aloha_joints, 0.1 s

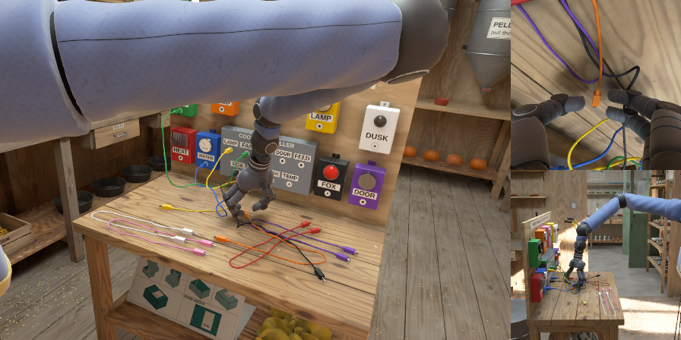R joints 103 40 -123 104 -48 3 4, 797 -184 26, 15 24 -96, -85 53 0, 32, tips 0 -28 158, 15 27 160, -15 27 160. Torso joints 720. Base. Camera -6 -683 542, 80 48 -37, 54 -84 8
[1.803, 0.707, -2.152, 1.820, -0.830, 0.044, 0.076, 0.21, 0.000, -0.028, 0.158, 0.015, 0.027, 0.160, -0.015, 0.027, 0.160, 0.720, 0.000, 0.000, 0.000]

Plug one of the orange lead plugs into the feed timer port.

[1.784, 0.686, -2.145, 1.812, -0.851, 0.018, 0.154, 0.16, 0.000, -0.024, 0.158, 0.015, 0.022, 0.160, -0.015, 0.023, 0.160, 0.720, 0.000, 0.000, 0.000]
